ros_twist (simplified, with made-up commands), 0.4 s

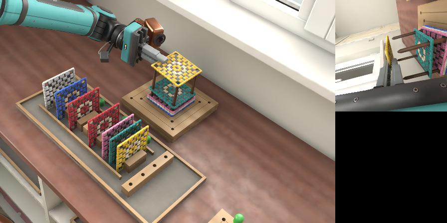R 702 -245 951, 0 -100 -9, 1 9 -100, 5. Camera -34 -667 1593, 64 33 -70, 55 -83 11

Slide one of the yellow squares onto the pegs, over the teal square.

twist: {linear: {x: 0.001, y: 0.003, z: -0.074}, angular: {x: 0.00, y: 0.00, z: 0.00}}
gripper: {position: 0.000}
